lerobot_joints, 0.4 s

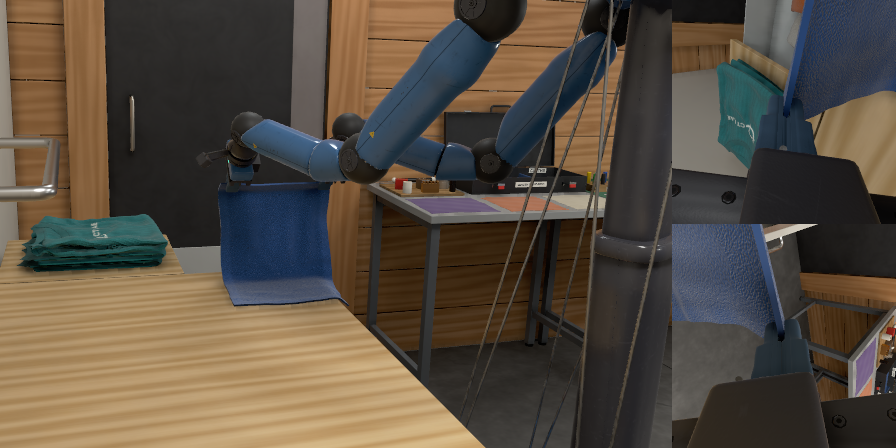R joints -30 29 76 -39 -77 -34, 680 -30 1042, 65 -33 -68, 61 -31 73, 3. L joints 3 35 65 25 -60 -125, 783 174 1042, 66 -33 -68, -61 31 -73, 3. Torso joints 786. Base. Camera -631 1292 1384, 67 -70 -23, -72 -70 4
{"right_j1.pos": -29.7, "right_j2.pos": 28.8, "right_j3.pos": 75.9, "right_j4.pos": -38.8, "right_j5.pos": -77.5, "right_j6.pos": -33.9, "right_grip.pos": 3, "left_j1.pos": 3.2, "left_j2.pos": 34.9, "left_j3.pos": 65.4, "left_j4.pos": 25.0, "left_j5.pos": -59.6, "left_j6.pos": -124.8, "left_grip.pos": 3, "t1.pos": 786.3, "forward.pos": 0.0, "left.pos": 0.0, "turn_left.pos": 0.0}

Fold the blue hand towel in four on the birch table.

{"right_j1.pos": -27.6, "right_j2.pos": 30.6, "right_j3.pos": 69.8, "right_j4.pos": -37.7, "right_j5.pos": -73.3, "right_j6.pos": -33.1, "right_grip.pos": 0, "left_j1.pos": 2.1, "left_j2.pos": 39.2, "left_j3.pos": 54.4, "left_j4.pos": 25.5, "left_j5.pos": -53.9, "left_j6.pos": -126.6, "left_grip.pos": 0, "t1.pos": 786.3, "forward.pos": 0.0, "left.pos": 0.1, "turn_left.pos": 0.0}
